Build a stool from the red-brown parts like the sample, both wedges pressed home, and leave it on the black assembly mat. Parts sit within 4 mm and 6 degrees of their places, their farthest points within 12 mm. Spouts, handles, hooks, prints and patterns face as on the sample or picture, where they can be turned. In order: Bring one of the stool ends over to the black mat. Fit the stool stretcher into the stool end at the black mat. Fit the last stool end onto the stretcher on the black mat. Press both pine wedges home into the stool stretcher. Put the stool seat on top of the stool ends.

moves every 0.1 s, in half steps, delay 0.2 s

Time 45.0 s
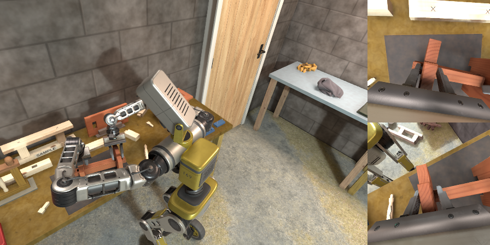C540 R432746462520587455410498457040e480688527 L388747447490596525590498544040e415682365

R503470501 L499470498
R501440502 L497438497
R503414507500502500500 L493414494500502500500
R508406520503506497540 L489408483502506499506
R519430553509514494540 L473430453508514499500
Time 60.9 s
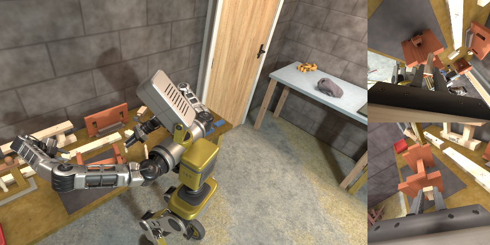C540 R438736473425554462458506591023e511695557 L380723440553575541496455589023e411677378

R496500491501498504500 L507524506477478481500e493512516
L503528503476478482500e493516516
L503532501476480482500e492520518
L502532499476480482500e493514520
L501532497476482484500
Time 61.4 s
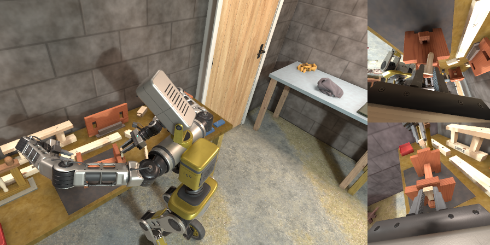C540 R437736468422550462456500590023e508698555 L382729442558573536473476593023e409679382

L501526497480486487500
L502520499486488491500
L502510499491494495500
L500502500497498499500
hold
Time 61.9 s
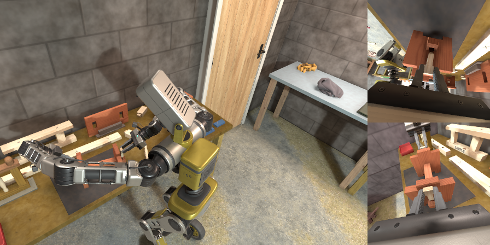C540 R437736468422550462456500590023e508698555 L383737442563571531456499590023e407683387

hold
hold
R495506498500502500500 L505506502
R490514497 L509514505
R492518497 L506518504
R497518499 L503520503
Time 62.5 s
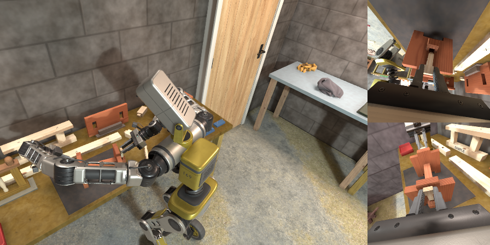C540 R436737468422550462456500590023e507698555 L383737442563571531456500590023e407683387

R500520500 L503522501
R500524500 L500524500
R500528500 L500526500e496518501
R500528500 L500528500e497524499
R499526498e509544496 L500526500
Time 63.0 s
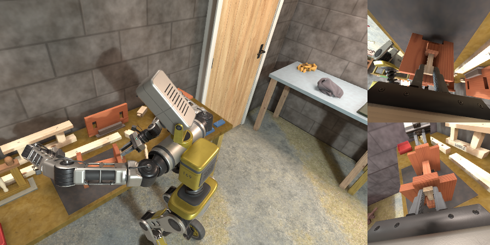C540 R435742468422550462457500590023e507703554 L384743443563571531456500590023e407685387

R500526500e521568494 L500526500
R500526500e525570492 L500526500
R500526500e526566490 L500524500
R500524500e527564487 L500524500
R500532500e526560485 L500532500
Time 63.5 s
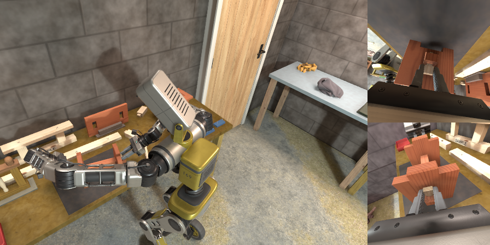C540 R435749468422550462457500590023e511716553 L384750443563571531456500590023e407690388

R500534500e515538488 L500534500
Re503516492
hold
hold
R500518500502500493500e509526490 L500518500496500501500
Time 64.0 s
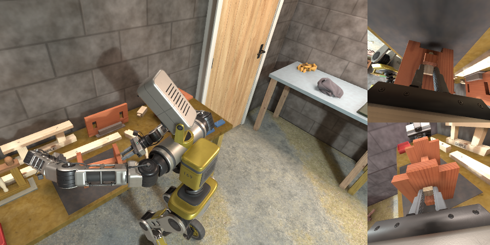C540 R435749468420546462456499590023e517728550 L384750443565569532456499590023e406691389

R500504500501500497519e521546483 L502504499500500500519
R500502500500500500500e516534485 L502502499
L500498500
hold
R503494501 L497494499
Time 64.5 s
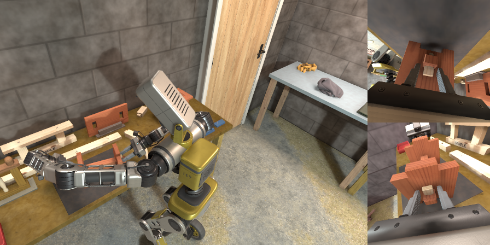C540 R435750468420545462457499590042e520735548 L384751443565569532456499590042e407691388

R509474505 L490472495
R517452515502502499500 L481442495
R524444540502502495497 L470420512
R526448567502502493500 L472414528
R523460581501504491500e554426550 L512428530
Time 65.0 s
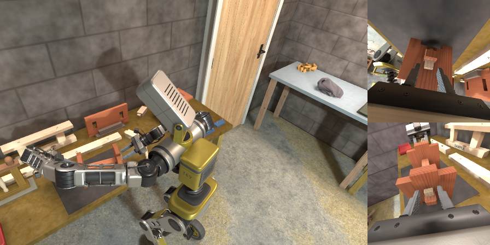C540 R437744469420546462457499590042e520731550 L382744442565569533456498590042e407689388

R522472584502504488500 L557444520
R520478589502504488500 L587458507
R519482598502504488500 L599466500
R521482601504506488500 L589474497e524482430
R520482600504506488500 L570482498e520488451
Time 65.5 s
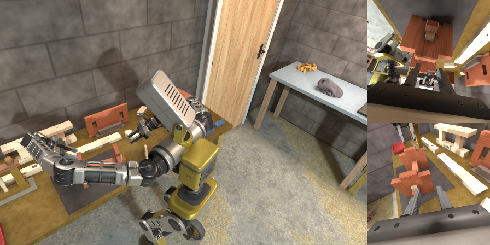C540 R444734493423554466460501592039e539710563 L392725447564569532456499590042e410679379

R520484600504506488500 L542490498e511494474
R521484601503506486500 L517498500
R520482600503504486500
R519484596502504488500 L500500500
R516488580503504490500
